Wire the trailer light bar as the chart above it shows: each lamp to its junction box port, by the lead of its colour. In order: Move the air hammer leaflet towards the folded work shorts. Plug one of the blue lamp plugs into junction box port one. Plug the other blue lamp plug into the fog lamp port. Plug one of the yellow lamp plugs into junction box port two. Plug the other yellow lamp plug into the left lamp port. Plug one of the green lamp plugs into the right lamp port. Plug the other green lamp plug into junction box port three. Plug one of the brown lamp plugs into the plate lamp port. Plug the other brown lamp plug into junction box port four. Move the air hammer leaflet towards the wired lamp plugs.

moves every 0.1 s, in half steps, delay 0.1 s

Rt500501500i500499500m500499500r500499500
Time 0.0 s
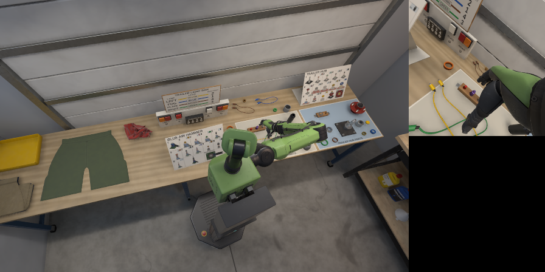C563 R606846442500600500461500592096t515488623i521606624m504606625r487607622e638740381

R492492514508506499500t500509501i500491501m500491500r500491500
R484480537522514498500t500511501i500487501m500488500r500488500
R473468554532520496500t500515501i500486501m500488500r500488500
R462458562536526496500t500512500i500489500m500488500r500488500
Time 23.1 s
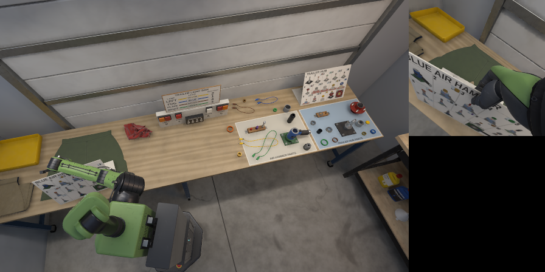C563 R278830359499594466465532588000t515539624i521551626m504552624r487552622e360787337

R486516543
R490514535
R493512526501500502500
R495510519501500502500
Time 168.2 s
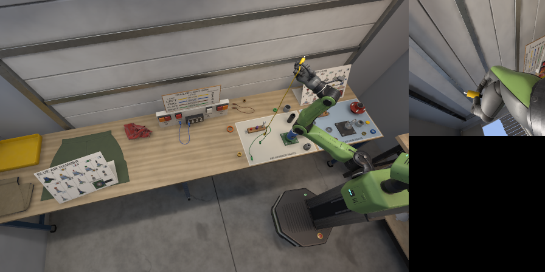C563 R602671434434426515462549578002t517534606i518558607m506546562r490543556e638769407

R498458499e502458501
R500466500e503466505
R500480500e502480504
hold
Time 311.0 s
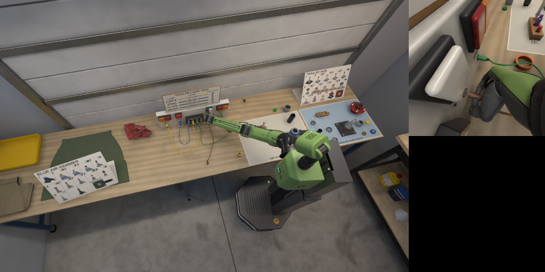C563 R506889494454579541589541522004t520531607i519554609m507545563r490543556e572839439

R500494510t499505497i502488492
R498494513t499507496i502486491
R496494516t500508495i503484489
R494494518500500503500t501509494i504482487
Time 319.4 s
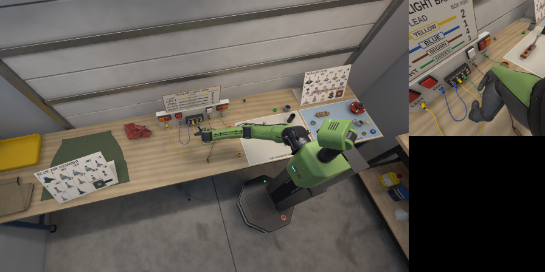C563 R479841433438576520563534570016t517525607i517569608m507543574r490540566e567810421

R501500497 B565503549
B565503547
B562503545
B556502541
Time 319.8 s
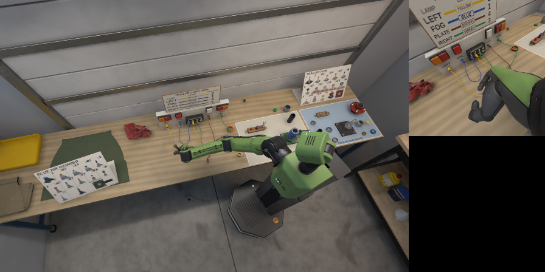C563 R448841402436576512554534577016t517525607i517569608m507543574r490540566e533810398

B547502534
B536501527
B524501517
R504496505 B511500507
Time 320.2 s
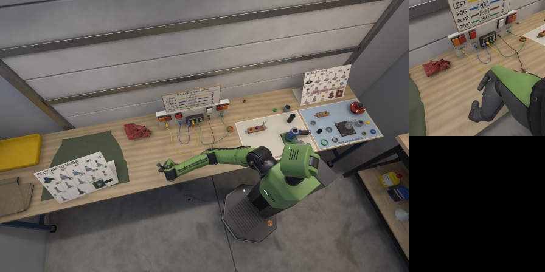C563 R423841370435576505545533583016t517525607i517569608m507543574r490540566e510810377

hold
hold
hold
hold
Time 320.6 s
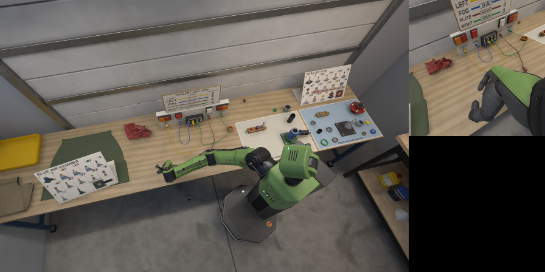C563 R422841369435576504545534583016t517525607i517569608m507543574r490540566e507809375

hold
hold
hold
R507522512504490500500
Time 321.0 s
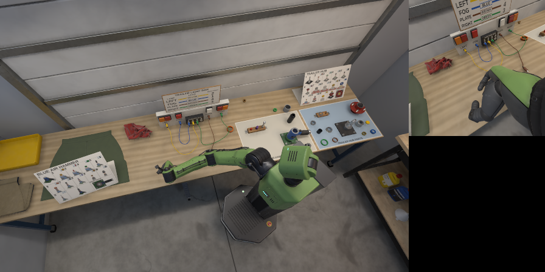C563 R422841369435576504544534583016t517525607i517569608m507543574r490540566e507809375

R510546524509480501500
R517566536513470501500
R520574546516462502500
R527578552518454502500
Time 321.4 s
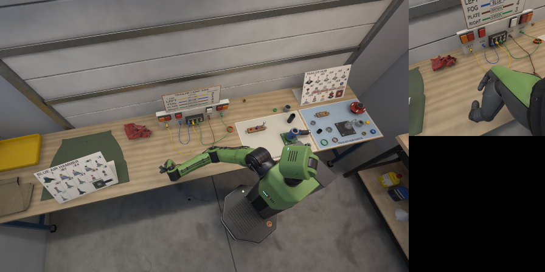C563 R424849373434575500533529590016t517525607i517569608m507543574r490540566e513812381

R530574553517450500500
R533568549515448500500
R533560545513448499500
R533550541512448497500
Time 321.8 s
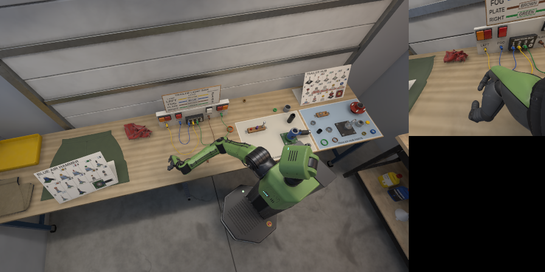C563 R431867385437576484495516599016t517525607i517569608m507543574r490540566e525810396

R536542535512448497500
R539538532509446496500
R542534529507446495500
R544528525506446493500
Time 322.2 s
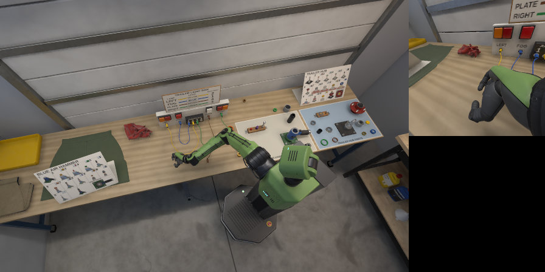C563 R438875391446579470462509592016t517525607i517569608m507543574r490540566e533803409

R547524522506446493500
R551520521505448491500
R556516521503448492500
R559514519501446491500
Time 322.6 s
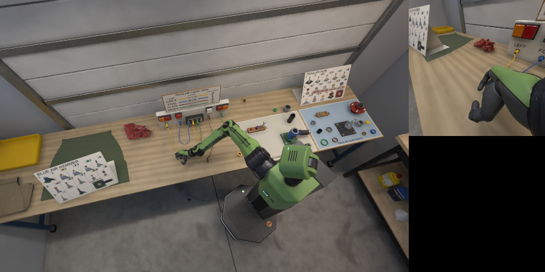C563 R450881396468583455427509568016t517525607i517569608m507543574r490540566e537794417

R566512521501446491500
R574508524501446491500
R582506528501448491500
R590504531501448491500
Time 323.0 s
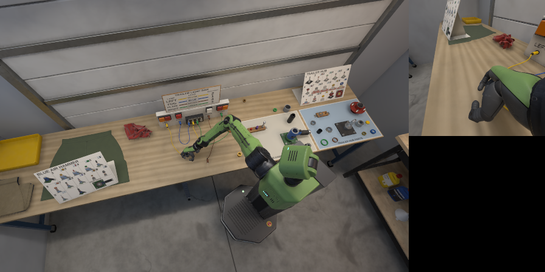C563 R465883400493585448407514535016t517525607i517569608m507543574r490540566e538785422

R595504533501450491500
R593504534500458494500
R586504533500466496500
R576506528501474497500
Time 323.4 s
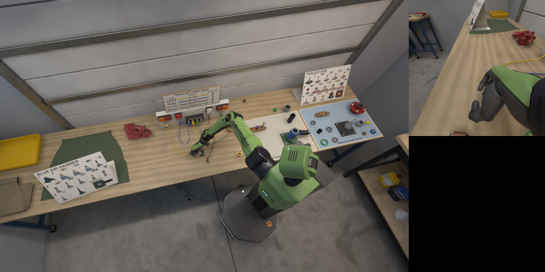C563 R485885407514585450402518503016t517525607i517569608m507543574r490540566e541780425

R565506522502480499500
R552506518500484500500
R540504514500490500500
R523502508502494499500
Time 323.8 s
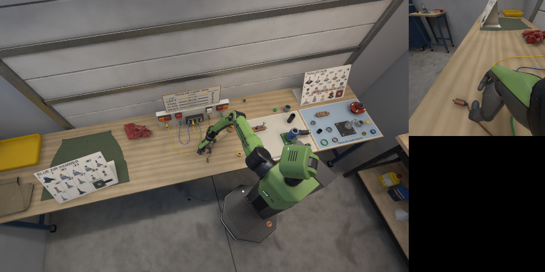C563 R498886412521586453402518489016t517525607i517569608m507543574r490540566e545780427

hold
R500500500500500500500
hold
hold
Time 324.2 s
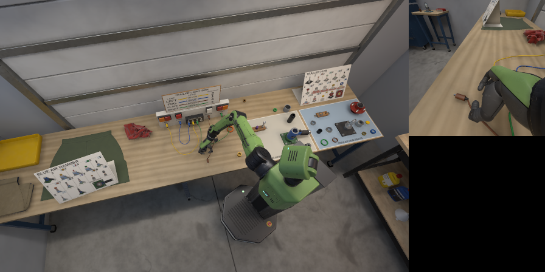C563 R500886413522586454402519488016t517525607i517569608m507543574r490540566e546780427

hold
R500498485500500496500
R503498471502500493500
R506506461501500497500
R507514458499502503500
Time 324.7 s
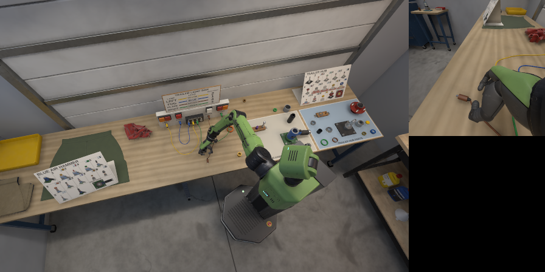C563 R500886410524585454403521488016t517525607i517569608m507543574r490540566e546778427

R508522465499502509500
R506528476500500515500
R502528488498500516500
R500526496497500514500
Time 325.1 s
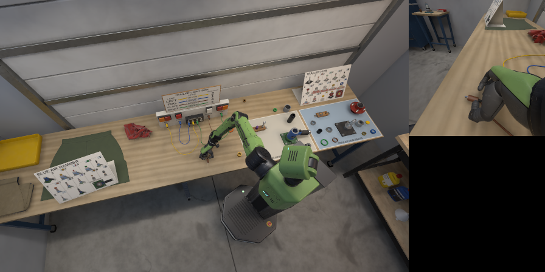C563 R501891403519587454402515489016t517525607i517569608m507543574r490540566e550783426

R501522497499500513500
R501520497500500511500
R500518500499500509500
R500514500498500507500
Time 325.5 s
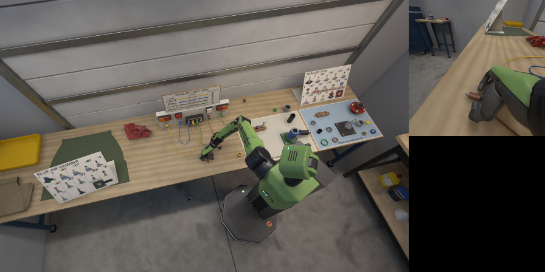C563 R501895402510587452401506489016t517525607i517569608m507543574r490540566e555791423

R500508500500500504500
hold
Rt500500499
Rt500503499i500496500
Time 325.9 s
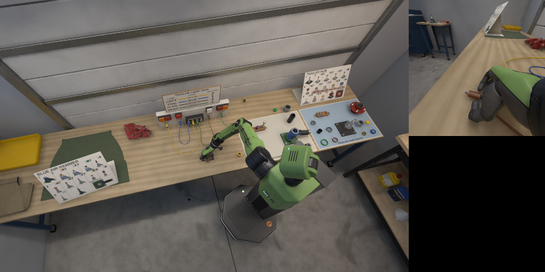C563 R501897402507587452401502489016t517525607i517568607m507543574r490540566e556794421

Rt500504500
Ri500496500
Rt500503501i500496501
Rt500503500i500496501
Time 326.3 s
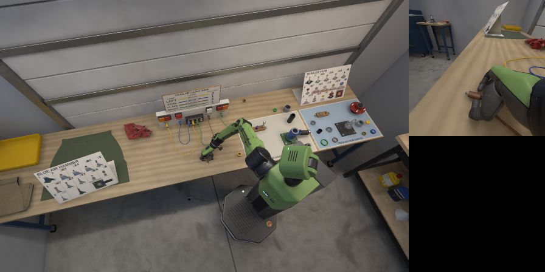C563 R501897402507587452401502489012t517528606i518565607m507543574r490540566e556794421

Ri500496501
Rt500503500i501495501
Rt500503500
Rt500503500i500495500
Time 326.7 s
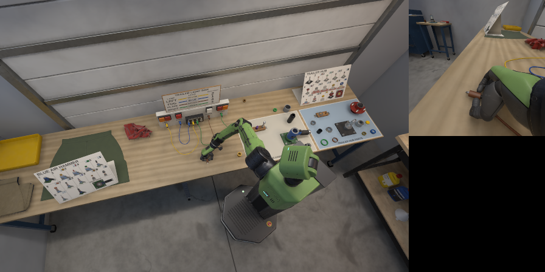C563 R501897402507588452401502489007t518531606i518561607m507543574r490540566e556794421

Rt500499500i499500500
Rt500501499i500498499
Rt501503498i501496498m500500497r500500498
Rt500505498i501495498r500500497
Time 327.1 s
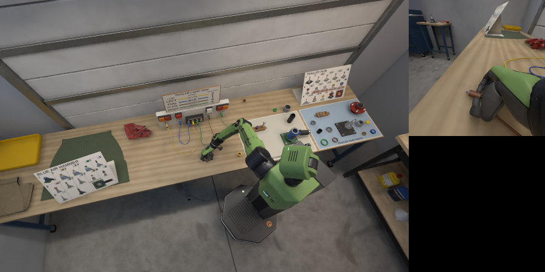C563 R501897402507588452401502489005t518531606i518559607m507543574r490540566e556794421

Ri501495498m500500497
R504500499t500505498i501494498m500500497r500500497
Rm500500497r500500497
Rm500500497
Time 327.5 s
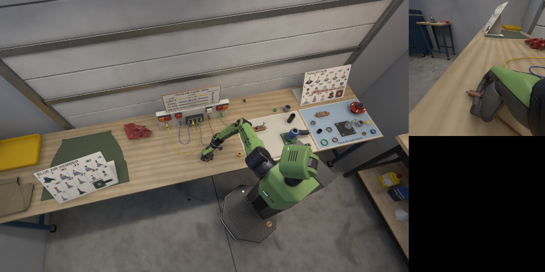C563 R501897402507588452401502489003t518533606i519558607m507543570r490540562e556794421

R503498501t501507497i501492497m500500497r500501497
R501486504499494498500t501512494i502487494m500500497
R502472510499486498500t502517491i503483490m500500497r500501498
R502460521499480498500t501513494i502487493r500501498
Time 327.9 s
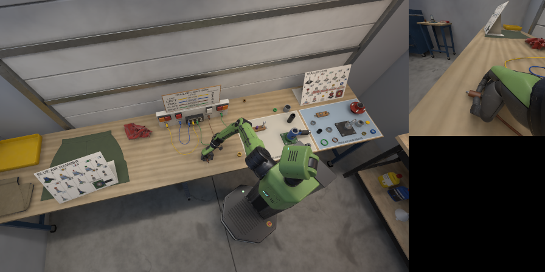C563 R501897403507587452401502489002t518534606i519558607m507543567r490541559e556793422

R502454532501476497500t501508496i502492495m500501498r500501498
R501452540501478497500t501507497i499493496m500501498r500501498
R502456544500480496500i496493496r500501499
R505462545499486496500m500501499r500501499
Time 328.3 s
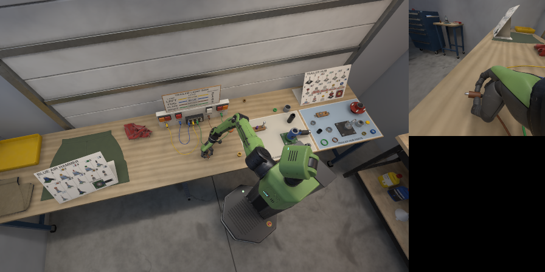C563 R502888409517587454404504472002t517534606i521557608m507544563r490542556e550784426

R504468543499490498500
R502482527
R501492508500498500500
hold
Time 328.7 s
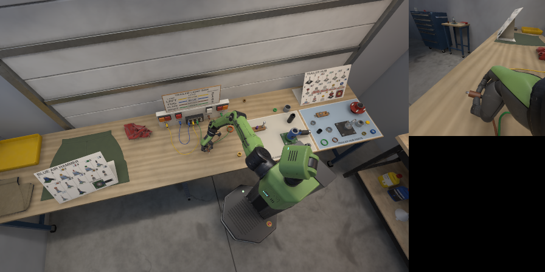C563 R502881417522587456407505465003t517534607i518558608m507545562r490543556e546780427

hold
hold
R500490500e500490500
R500474500e500474500
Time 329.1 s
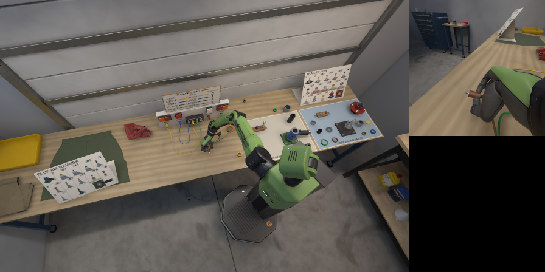C563 R502881417522587456407505464003t517533607i518558608m507545562r490543556e546780427

R502458499e500460500
R501456497e500456500
R502462499e500462500
R502478499e500480500
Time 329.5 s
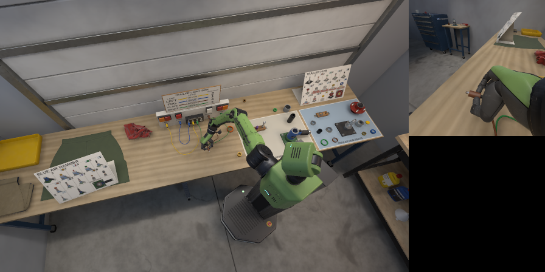C563 R502873417522587456407505464003t517533607i518558608m507545562r490543556e546773427

R500494500
hold
hold
hold
